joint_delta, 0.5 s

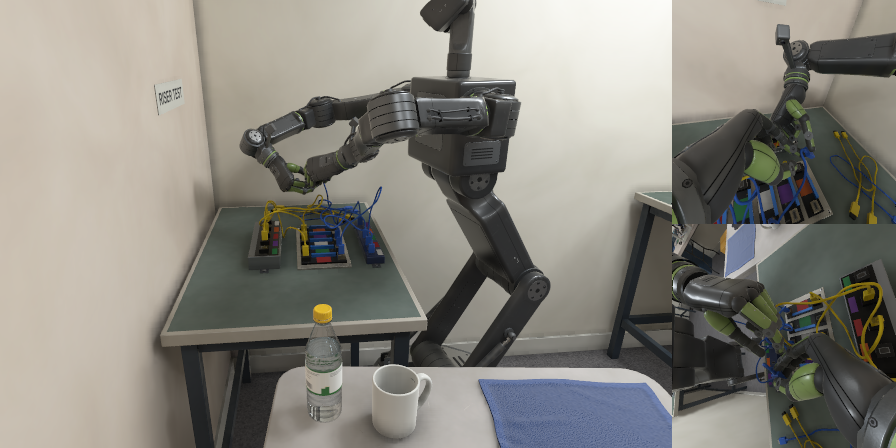R joints 81 33 -95 64 132 -101 -1, 398 -162 187, -95 -6 -31, 17 75 -64, 4, tips 16 37 124, 24 56 126, 6 56 126, -10 43 56, -22 42 51. L joints 96 22 -114 123 15 -46 144, 397 -116 206, -6 -69 -72, -98 19 -10, 16, tips 15 -25 124, 15 -69 125, 7 -43 74, -10 -40 66, -22 -39 60. Torso joints 456. Base. Camera 695 1154 553, -25 -90 -35, -96 27 -1

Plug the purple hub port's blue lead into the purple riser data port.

R500500500500500500500496t502518494i498492497m499491495r500500500l500500500 L519455531497606437533499t500500500i500500500m500500500r500500500l500499499 B500500500
